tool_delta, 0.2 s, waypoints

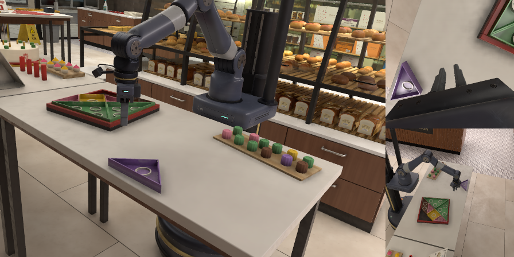R -171 367 956, 0 100 1, -19 -1 98, 22. Base. Camera 1269, 4 36 93, 99 -11 0

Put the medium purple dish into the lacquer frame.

R483449500500500501500 B500500500
